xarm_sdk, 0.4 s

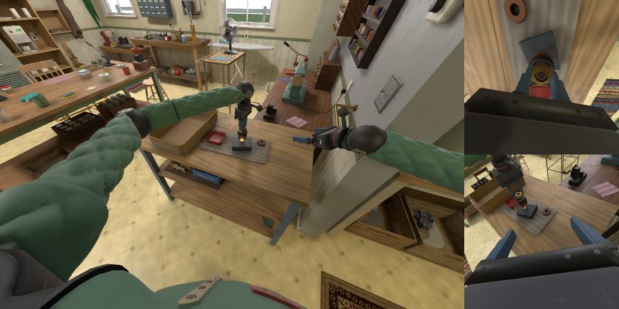R 688 -231 1089, 72 49 -50, 56 -83 0, 110. L 888 46 962, 0 0 -100, -91 41 0, 35. Base. Camera 145 7 1487, 70 10 -71, 13 -99 0
right.set_servo_cartesian([688.5, -231.0, 1088.6, -179.8, -60.0, 34.1])
right.set_gripper_position(850)
left.set_servo_cartesian([887.8, 46.3, 961.6, 179.8, -0.1, -114.4])
left.set_gripper_position(272)
base.move(0.0, 0.0, 0.0)

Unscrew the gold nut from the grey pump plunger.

right.set_servo_cartesian([688.4, -230.8, 1088.5, -179.8, -60.0, 34.1])
left.set_servo_cartesian([886.9, 46.8, 962.1, 179.8, 0.0, -64.3])
left.set_gripper_position(6)
base.move(0.1, 0.0, 0.0)
